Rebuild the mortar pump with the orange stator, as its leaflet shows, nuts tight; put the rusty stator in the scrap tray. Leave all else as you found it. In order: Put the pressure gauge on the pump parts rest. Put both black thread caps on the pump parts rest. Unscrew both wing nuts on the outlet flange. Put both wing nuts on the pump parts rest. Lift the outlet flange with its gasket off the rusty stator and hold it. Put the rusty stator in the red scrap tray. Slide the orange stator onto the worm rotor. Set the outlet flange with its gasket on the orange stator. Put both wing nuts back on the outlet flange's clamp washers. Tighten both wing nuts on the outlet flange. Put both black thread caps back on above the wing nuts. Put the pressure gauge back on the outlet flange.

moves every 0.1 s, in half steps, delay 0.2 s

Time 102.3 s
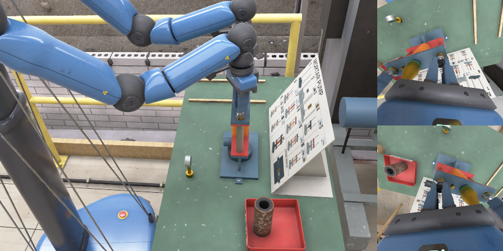C543 R526689465500600500465500593032e452648440 L531689505500600500559500581034e454649518

hold
R498488500 L500488500
R500474500500498500506 L500474500500500500516
R492470500500496498500 L494470504500500496500
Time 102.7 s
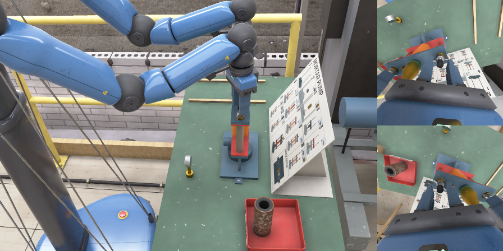C543 R526689465500600500464500593034e452648440 L531689505500600500559500581034e455649518

R480472499502492496500 L486472513498498492500
R460480501504484488500 L471480529493494486500
R440490502505476478500 L456488544491490480500
R418506503505468480500 L434494560491486476500
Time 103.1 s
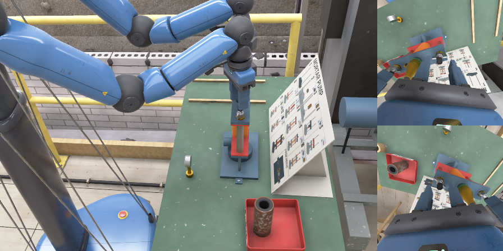C543 R522682465505600502458500591040e448652439 L528683508506600498557498582050e451653520

R406520501501464486500 L419492575489484476500
R412548499496458500500 L419494575489484482500
R426574499488450512500 L428496567491486486500
R442598498487448519500 L450498550494490492500
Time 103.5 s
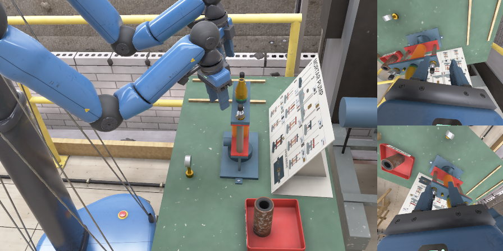C543 R505685465515599506439504579040e429664435 L515681521522597492549496587050e431666528

R450616496489450518500 L469500533496494496500
R456624496492450512500 L485502517498496498500
R456624498498450506500
R458610498500456500500
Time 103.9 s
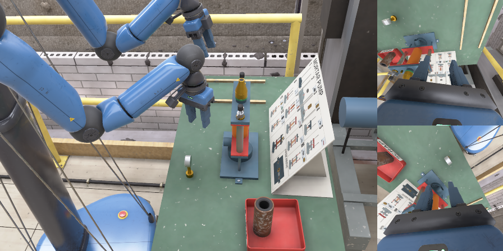C543 R491712465500600500411500545040e420668432 L504681531529595490542497591050e421669531

R464592497500462498500
R474568499500472500500
R484546501500482500500
R494524502
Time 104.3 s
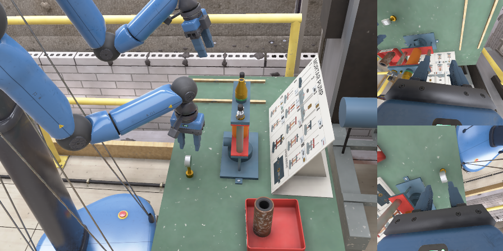C543 R484731464500600500402500520040e412671430 L504680530529595490542497591050e421669531

R498508500500496500500
hold
hold
hold
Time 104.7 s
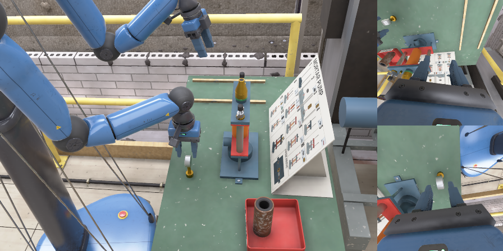C543 R483736464500600500401500513040e411671430 L504681530529595490542497591050e421669531

hold
hold
L500498502
hold
hold
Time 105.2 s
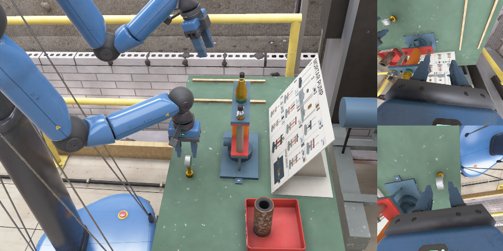C543 R483735464500600500401500513040e411671430 L504680531529595490542497591050e421669531

hold
R500508500
R500520502
R500526502
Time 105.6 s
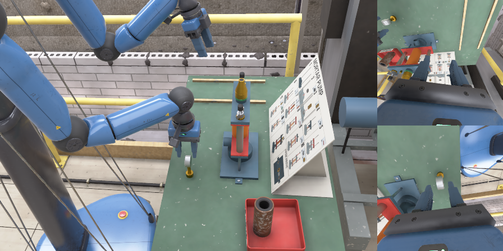C543 R483736464500600500401500513040e411671430 L504680531529595490542497591050e421669531

R500528502
R500532500502502498500
R500532500
R500520500500500500500
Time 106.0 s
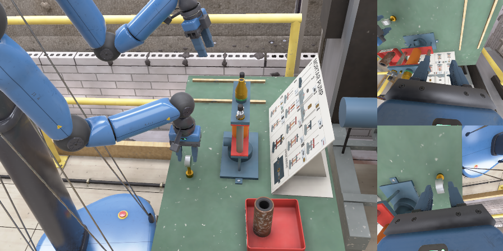C543 R483743465500600500401500514040e412671430 L504680531529595490542497591050e421669531

R500504500
hold
R498500500500500500468
hold
R500500500
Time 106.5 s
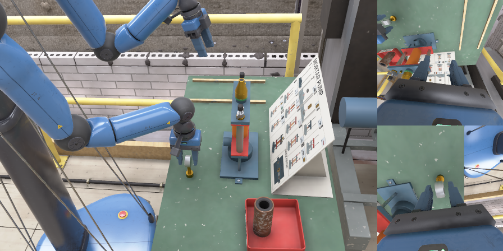C543 R483745465500600500401500514040e412671430 L504680531529595490542497591050e421669531

hold
hold
hold
hold
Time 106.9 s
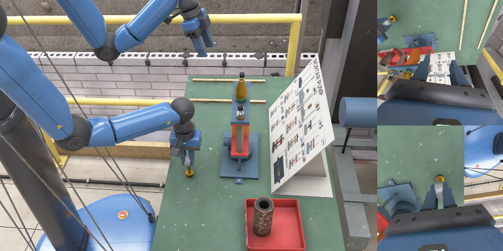C543 R483745465500600500401500514017e413671430 L504680531529595490542497591050e421669531

hold
R500490500
R500480500
R502464502
R508448506
R516428509
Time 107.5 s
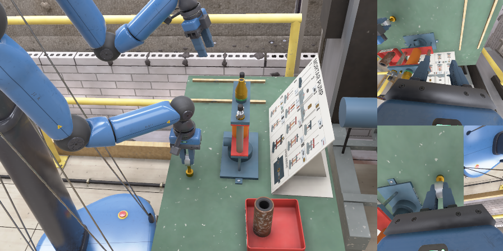C543 R483741465500600500401500514017e412671430 L504680531529595490542497591050e421669531

R523414515
R529398519
R533386521
R535380521
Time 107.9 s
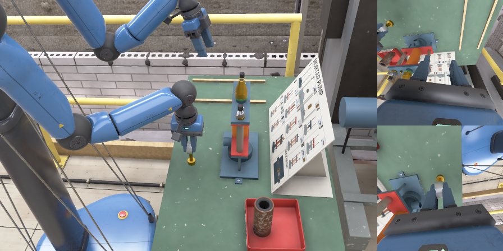C543 R487726467500600500401500514017e416669432 L504680531529595490542497591050e421669531

R535378521500500498500
R539378523507500484500
R541380525513500472500
R539390523515500469500
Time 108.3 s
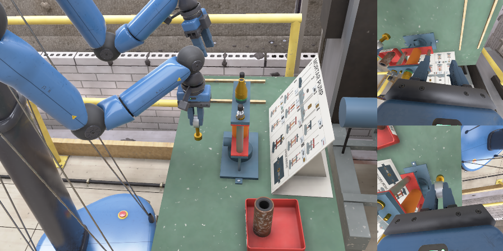C543 R495699472503600501401503514017e426665437 L504680531529595490542497591050e421669531

R539402519513500474500
R546422512509500482500
R556442508504500490500 L500500500
R566464502498500500500
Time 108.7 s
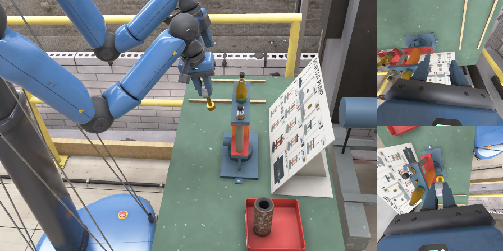C543 R505674477525596512404523515017e431662440 L504680531529595490542497591050e421669531

R574480495494500506500
R572496491492500512500
R562504488491500516500
R544504490493500516500
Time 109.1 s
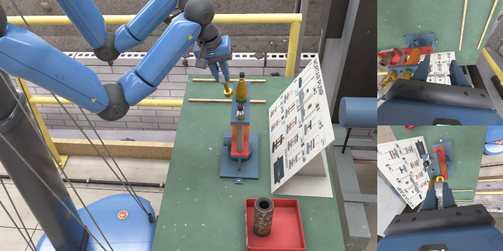C543 R519670476522597509403521514017e445653443 L504680531529595490542497591050e421669531

R528502493494500512500
R512502498496500506500
hold
R498498500
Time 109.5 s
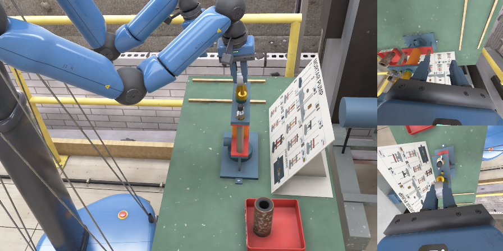C543 R528671475511599504401510514017e454645445 L504680531529595490542497591050e421669531

hold
R500502500500500502500
R498518498496500508500
R496532498495500514500
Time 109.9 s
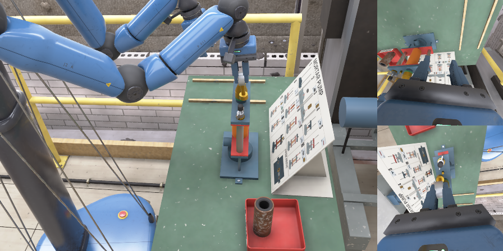C543 R527671475511599504401510514017e454645445 L504680531529595490542497591050e421669531

R496534500495500514500
R498530500496500510500
R498528500
R500526498
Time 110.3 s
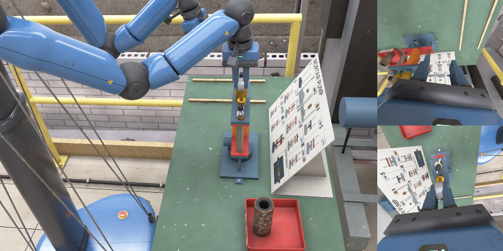C543 R527678474500600500401500513017e456643446 L504680531529595490542497591050e421669531

R498524498
R498524500
R498514500
R498500500
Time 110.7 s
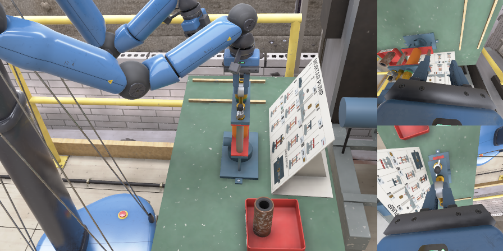C543 R527681474500600500401500513017e456643446 L504680531529595490542497591050e421669531

R498498500
hold
hold
hold
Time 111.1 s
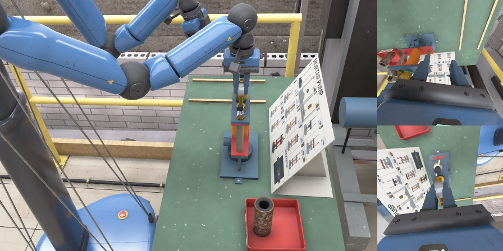C543 R527681474500600500401500513017e455643446 L504681531529595490542497591050e421669531

hold
hold
hold
hold
hold
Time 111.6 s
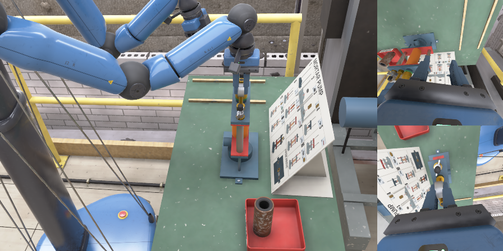C543 R527681474500600500401500513017e455643446 L504680531529595490542497591050e421669531

hold
hold
hold
hold
R498498500500500500523
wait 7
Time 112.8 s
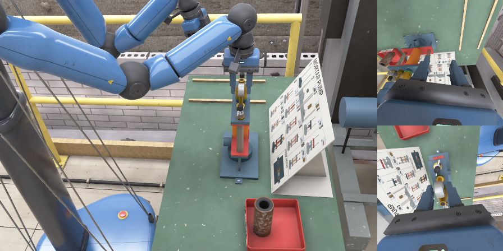C543 R527681474500600500401500513040e455643446 L504680531529595490542497591050e421669531

R500496500
R500480500500500498500
R500466498502502494520
R498462492506506488500
R493468482511512482500
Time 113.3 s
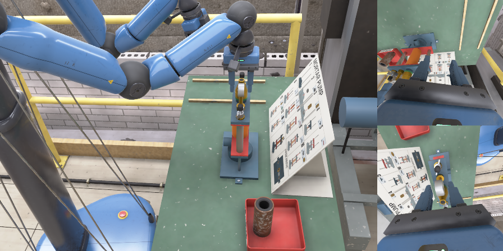C543 R527676474504600501401503514040e455643446 L504680531529595490542497591050e421669531

R483478467515520479500
R468486451519532479500
R446492442523544483500
R426498439526554487500
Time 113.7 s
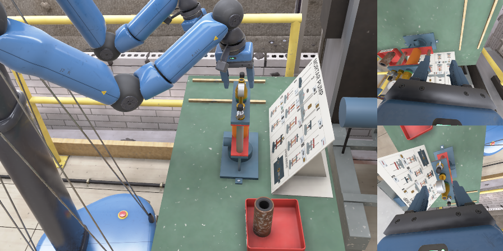C543 R523671468518598510406515530060e447653439 L504680531529595490542497591050e421669531

R412504441526558491500
R406506447526556495500
R414506455522550499500
R431506463516540501500
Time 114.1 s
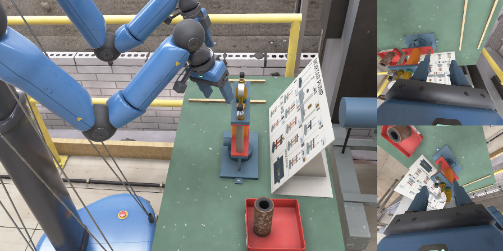C543 R503671454533592519431510572060e426667429 L504680531529595490542497591050e421669531

R453506474510530502500
R471506483506520504500
R486504493
R496502498502502500500
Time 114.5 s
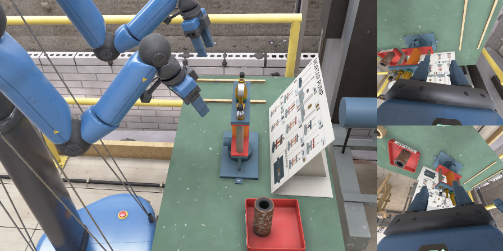C543 R493672448536592518447504584060e414671425 L504680531529595490542497591050e421669531

R500500500
hold
hold
hold
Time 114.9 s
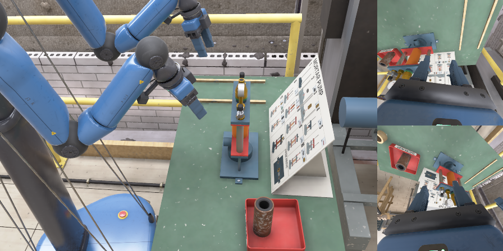C543 R493673448536591519447504585060e413671425 L504680531529595490542497591050e421669531

hold
hold
hold
hold
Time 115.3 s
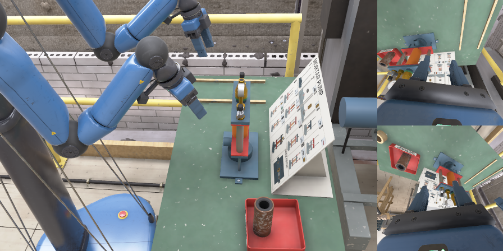C543 R493673448536591519447504585060e413671425 L504680531529595490542497591050e421669531

hold
hold
hold
hold
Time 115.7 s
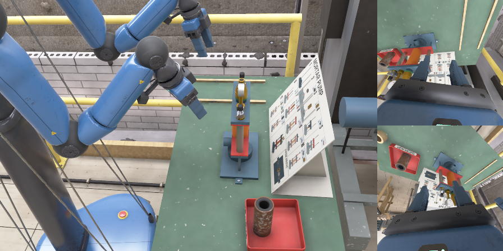C543 R493673448536591519447504585060e413671425 L504680531529595490542497591050e421669531

done
